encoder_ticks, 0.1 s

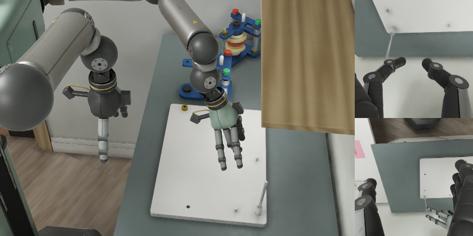R joints 131 37 -104 139 -72 30 103, 351 -135 378, 0 0 -100, 0 100 0, 126, tips 0 -75 145, 23 74 147, 0 74 147, -23 74 147. L joints 87 16 -94 81 -67 -25 52, 673 15 216, 45 -9 -89, 17 99 -1, 27, tips 0 23 145, 23 -102 129, 0 -21 147, -23 -102 129. Torso joints 895. Base. Camera 585 -939 1223, -6 72 -70, 100 9 0
3542,2464,861,3627,1229,2386,3218,126,0,-75,145,23,74,147,0,74,147,-23,74,147,3034,2227,974,2971,1284,1768,2636,27,0,23,145,23,-102,129,0,-21,147,-23,-102,129,895,0,0,2048

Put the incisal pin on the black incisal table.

3542,2466,861,3628,1229,2386,3218,126,0,-75,145,23,74,147,0,74,147,-23,74,147,3031,2133,967,2825,1326,1795,2554,27,0,24,145,23,-102,129,0,-21,147,-23,-102,129,895,0,0,2048
